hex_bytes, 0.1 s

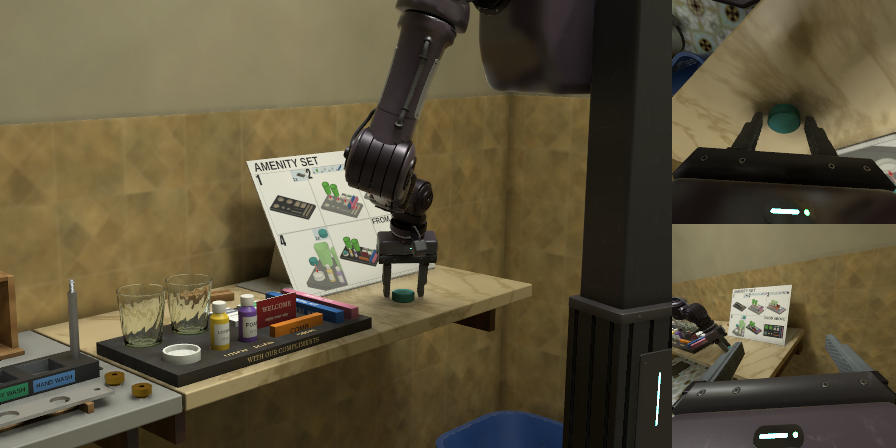R 591 251 1976, -95 7 29, 30 3 95, 110. L 133 467 1794, -3 95 31, -100 0 -8, 56. Base. Camera 1290, 0 18 98, 100 0 0

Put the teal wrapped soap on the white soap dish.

80080080080080080000080080080080080080084D800800800
